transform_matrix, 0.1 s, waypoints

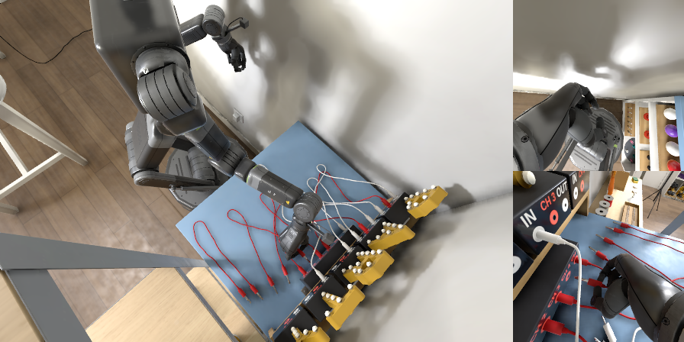R 261 -613 16, 31 -31 -90, -91 -36 -19, 1, tips 18 35 106, 19 58 107, 7 45 63, -10 43 56, -22 41 51. L 261 114 110, 3 -64 -77, -54 -66 53, 8, tips 18 -31 106, 18 -63 108, 7 -44 74, -10 -41 66, -21 -39 60. Base. Camera 77 -608 940, 13 33 -94, 96 -30 3
right matrix: 0.266 -0.913 0.309 0.261 -0.880 -0.361 -0.310 -0.613 0.395 -0.189 -0.899 0.016; gripper: 0.001; thumb: 0.018 0.035 0.106; index: 0.019 0.058 0.107; middle: 0.007 0.045 0.063; ring: -0.010 0.043 0.056; little: -0.022 0.041 0.051
left matrix: 0.842 -0.539 0.029 0.261 -0.400 -0.658 -0.638 0.114 0.363 0.525 -0.770 0.110; gripper: 0.008; thumb: 0.018 -0.031 0.106; index: 0.018 -0.063 0.108; middle: 0.007 -0.044 0.074; ring: -0.010 -0.041 0.066; little: -0.021 -0.039 0.060
base: 0.000 0.000 0.000

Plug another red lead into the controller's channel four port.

right matrix: 0.266 -0.913 0.311 0.263 -0.879 -0.362 -0.310 -0.615 0.395 -0.191 -0.899 0.014; gripper: 0.000; thumb: 0.019 0.047 0.100; index: 0.020 0.046 0.101; ring: -0.010 0.044 0.056; little: -0.021 0.041 0.052
left matrix: 0.845 -0.533 0.032 0.261 -0.398 -0.669 -0.628 0.114 0.356 0.518 -0.778 0.110; gripper: 0.009; index: 0.018 -0.064 0.108; middle: 0.007 -0.043 0.074; ring: -0.010 -0.040 0.065
base: 0.000 0.000 0.001
